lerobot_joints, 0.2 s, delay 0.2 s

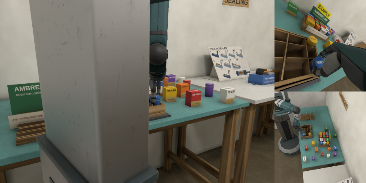R joints -38 80 119 -61 3, 354 255 78, 5 7 -100, 80 59 8, 40, tips 16 19 124, 21 74 125, 4 75 125. Torso joints 917. Base. Camera -257 -324 322, 64 73 -25, 75 -66 0
{"j1.pos": -38.4, "j2.pos": 80.0, "j3.pos": 119.4, "j4.pos": -61.1, "j5.pos": 2.8, "grip.pos": 42, "thumb_x.pos": 16.0, "thumb_y.pos": 19.1, "thumb_z.pos": 124.1, "index_x.pos": 21.2, "index_y.pos": 74.1, "index_z.pos": 125.4, "middle_x.pos": 4.5, "middle_y.pos": 74.6, "middle_z.pos": 125.4, "t1.pos": 917.1, "forward.pos": 0.0, "left.pos": 0.0, "turn_left.pos": 0.0}

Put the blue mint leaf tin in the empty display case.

{"j1.pos": -38.4, "j2.pos": 80.1, "j3.pos": 119.3, "j4.pos": -61.1, "j5.pos": 2.7, "grip.pos": 47, "thumb_x.pos": 16.0, "thumb_y.pos": 15.7, "thumb_z.pos": 124.2, "index_x.pos": 21.4, "index_y.pos": 77.1, "index_z.pos": 125.2, "middle_x.pos": 4.9, "middle_y.pos": 78.6, "middle_z.pos": 125.2, "t1.pos": 917.0, "forward.pos": 0.1, "left.pos": 0.0, "turn_left.pos": 0.0}
